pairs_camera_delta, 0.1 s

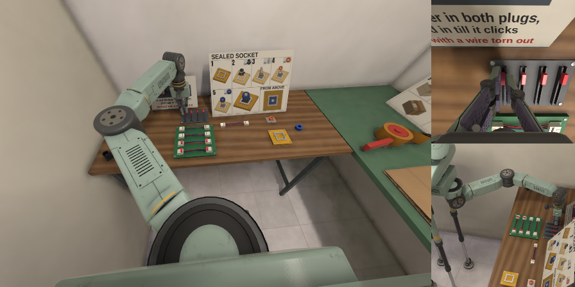R -168 -182 778, 0 60 80, 100 -8 6, 6. Base. Camera 1324, 0 -61 -79

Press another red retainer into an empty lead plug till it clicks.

position x=+0 y=-6 z=-28 grip=-6 | base forward=+0 left=+0 turn_left=+0.0
